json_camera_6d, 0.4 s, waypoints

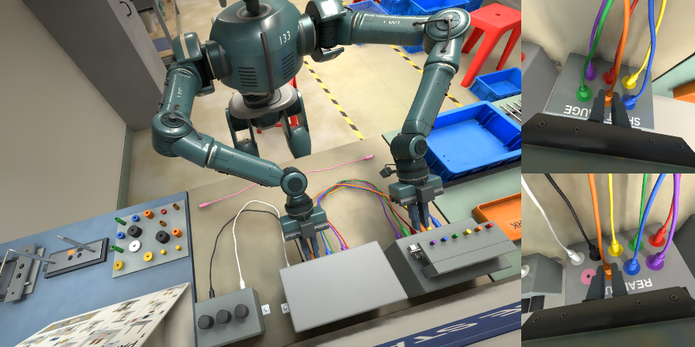R 133 213 611, 28 94 21, 96 -29 2, 12. L 417 131 618, 28 94 20, 96 -29 2, 12. Base. Camera 1538, -14 -55 -82
{"right": {"position": [0.133, 0.213, 0.611], "rotation": [-0.076, -0.201, 0.977, 0.958, -0.285, 0.016], "gripper": 0.012}, "left": {"position": [0.417, 0.131, 0.618], "rotation": [-0.073, -0.186, 0.980, 0.958, -0.285, 0.018], "gripper": 0.012}, "base": [0.000, 0.000, 0.000]}

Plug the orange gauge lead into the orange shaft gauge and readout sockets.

{"right": {"position": [0.136, 0.225, 0.601], "rotation": [-0.071, -0.177, 0.982, 0.959, -0.283, 0.018], "gripper": 0.000}, "left": {"position": [0.421, 0.143, 0.608], "rotation": [-0.068, -0.167, 0.984, 0.962, -0.274, 0.020], "gripper": 0.000}, "base": [0.000, 0.000, 0.000]}
